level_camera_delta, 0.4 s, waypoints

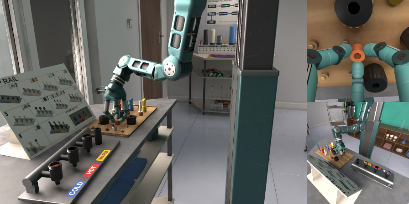R -170 402 1099, 0 100 0, 79 0 61, 21, tips 0 -19 153, 16 9 153, -18 10 152. Base. Camera 439, -1 29 96, 100 3 0

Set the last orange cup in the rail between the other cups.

R500500500500500500482t500507497i490494495m509495496
